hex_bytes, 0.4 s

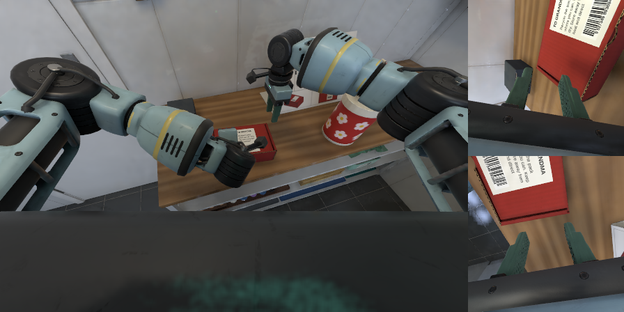R 139 397 438, 3 100 -6, -17 7 98, 50. L -26 408 323, -12 60 79, 9 80 -59, 38. Base. Head 0 57. Camera 555, 0 84 54, 100 0 0

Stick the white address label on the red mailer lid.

6647CE7228008008008B445E6E97128037FA7F08BD800800800800800
